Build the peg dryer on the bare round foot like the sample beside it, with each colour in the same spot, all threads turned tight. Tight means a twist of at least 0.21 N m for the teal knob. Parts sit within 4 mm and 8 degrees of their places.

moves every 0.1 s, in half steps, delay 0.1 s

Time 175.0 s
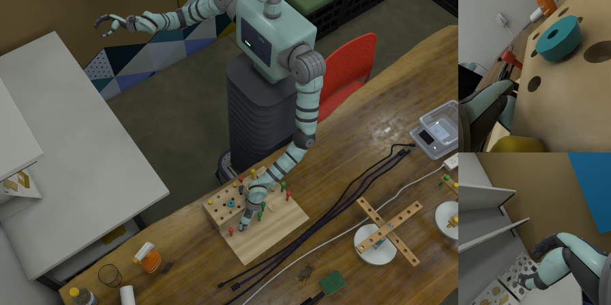C561 R362813569419523446442485580042t513512604i518567605m503567605e436853627 L505955416500600500542500591021t514484590i514438591m505463560e566876477

L502474501
L502456501t500496499m500500497e524496495
L504434501i500504499m500500497e535494494
L508408500
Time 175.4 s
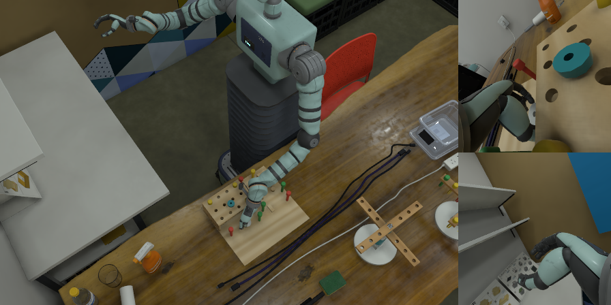C561 R363813569419523446442485580042t513512604i518567605m503567605e436853627 L505947416500600500542500591019t514483590i514440591m505463557e570875477

L518392497
L542400493500494500500
L568416489500488500500
L594436484502484501500
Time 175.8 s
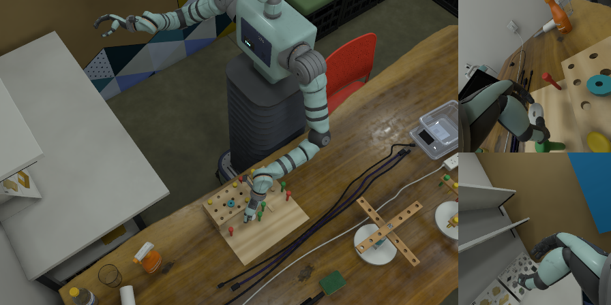C561 R363813569419523446442485580042t513512604i518567605m503567605e436853627 L511927415500600500539500592018t514483590i514440592m505463555e581874477

L616454482502482501500
L627462479500480500500e583470514
L629464479500480500500e581464515
L627464479501480498500e575462520
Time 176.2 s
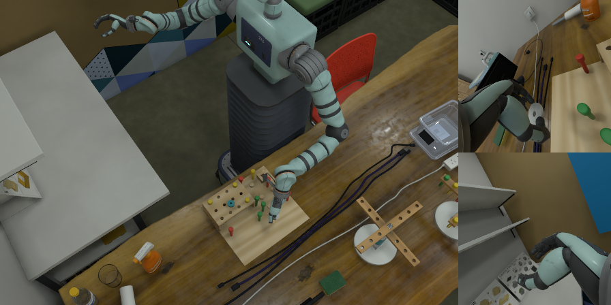C561 R363813569419523446442485580042t513512604i518567605m503567605e436853627 L536917410499600500526500596018t514483590i514440592m505463555e598869479

L627464479501480498500e569458520
L626464481498480499500e567456522
L626464481498480499500e560456522
L626464481501480498500
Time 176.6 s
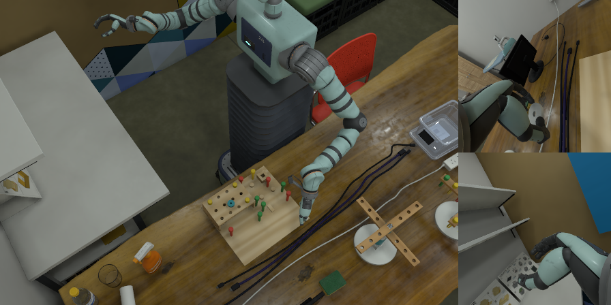C561 R363813569419523446442485580042t513512604i518567605m503567605e436853627 L564909405499600500512500599018t514483590i514440592m505463555e614859484

L626464481501480498500
L626464481500480500500
L626464481500480500500
L626464481499480498500
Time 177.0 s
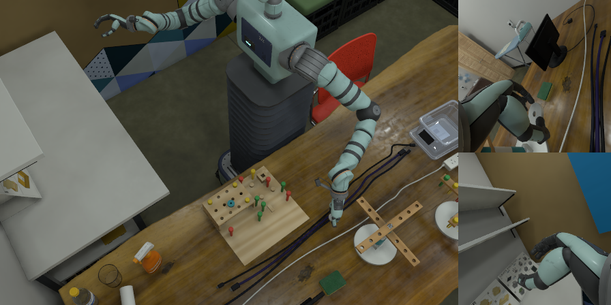C561 R363813569419522446442485580042t513512604i518567605m503567605e436853627 L592902400499600501497499600018t514483590i514440592m505463555e625849488

L625464480499480498500
L625464480501480498500
L625464480501480498500
L623464480499480498500
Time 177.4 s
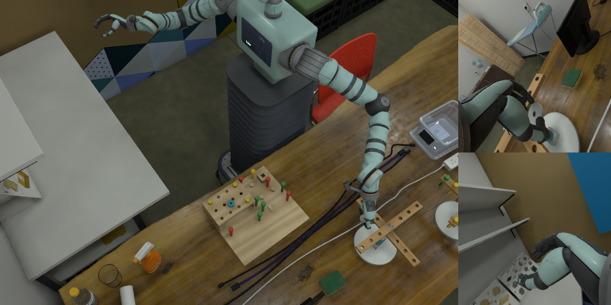C561 R363813569419522446442485580042t513512604i518567605m503567605e436853627 L620894395499600501482499598018t514483590i514440592m505463555e631840489

L614468481498482499500
L584482489500486500500
L550496494501492498500
L521502498499496498500
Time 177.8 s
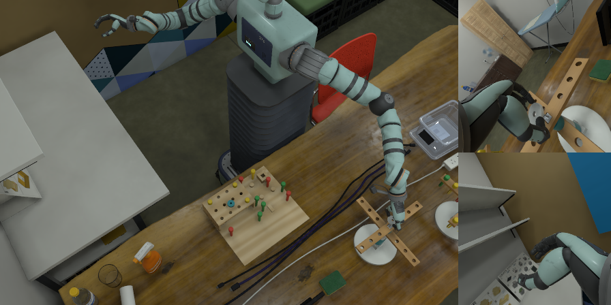C561 R363813569419522446442485580042t513512604i518567605m503567605e436853627 L641890392499600500470499595018t514483590i514440592m505463555e633834487

L504500499499498498500
L498498501
hold
hold
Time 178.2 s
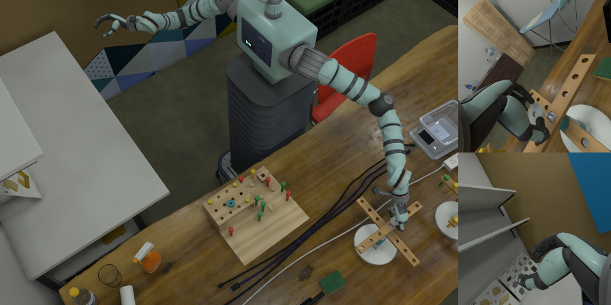C561 R363813569419523446442485580042t513512604i518567605m503567605e436853627 L643890391500600500469500595018t514483590i514440592m505463555e633834486

hold
hold
L497496503
hold
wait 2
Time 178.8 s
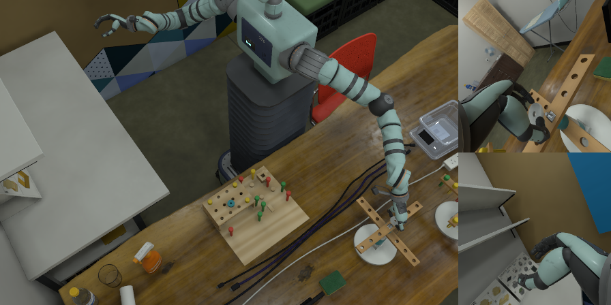C561 R363813569419522446442485580042t513512604i518567605m503567605e436853627 L643890391500600500469500595018t514483590i514440592m505463555e633834486

L496496499502500492500
L495496496504500485500
L493494496506500479500
L491494495506500479500
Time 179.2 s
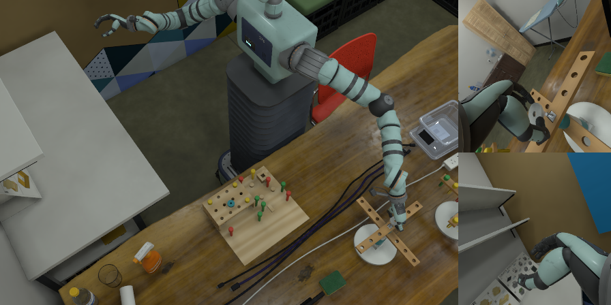C561 R363813569419522446442485580042t513512604i518567605m503567605e436853627 L642890391508600502469500595018t514483590i514440592m505463555e633834485

L493498496505500483500
L495500496504500487500
L496498499502500492500
hold
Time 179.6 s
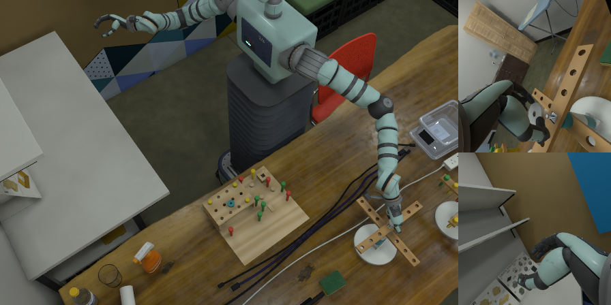C561 R363813569419523446442485580042t513512604i518567605m503567605e436853627 L642890390520598506469501595018t514483590i514440592m505463555e631833482

hold
L499508502501500498500
L499520502502500494500
L499524502502500494500
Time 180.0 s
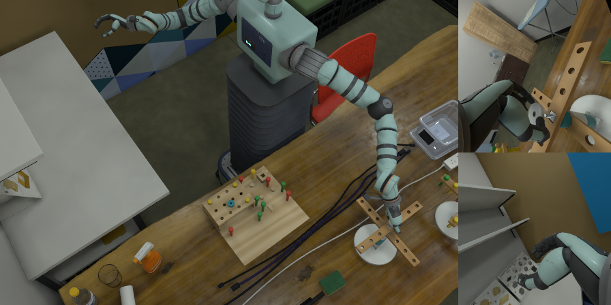C561 R363813569419522446442485580042t513512604i518567605m503567605e436853627 L642892390521597506469501595018t514483590i514440592m505463555e631834482

L499520502501500496500t500498500i501505498m500499499
L498510501
hold
hold
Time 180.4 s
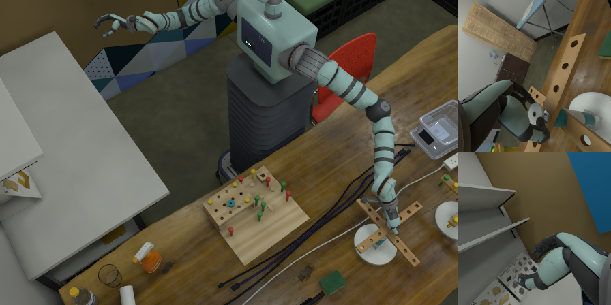C561 R363813569419523446442485580042t513512604i518567605m503567605e436853627 L641896390524597507469501595019t514483591i514440591m505462554e630836481

hold
hold
L501496502502500501500
L502498501505500504500
L502504501
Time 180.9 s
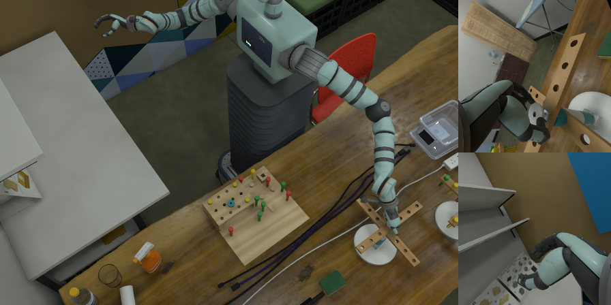C561 R363813569419523446442485580042t513512604i518567605m503567605e436853627 L642896390523597508469499595019t514483591i514440591m505462554e630836481

L499514502
L501522502
L499520502
L499510502
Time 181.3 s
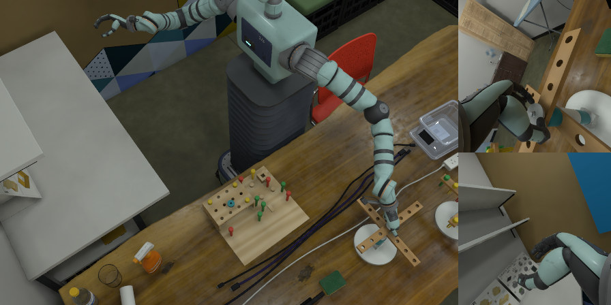C561 R363813569419523446442485580042t513512604i518567605m503567605e436853627 L642900390522597509469498595019t514483591i514440591m505462554e628837480

L499500502
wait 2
Li500503499
Lt500499500i500501500
Lt500501500i500499500
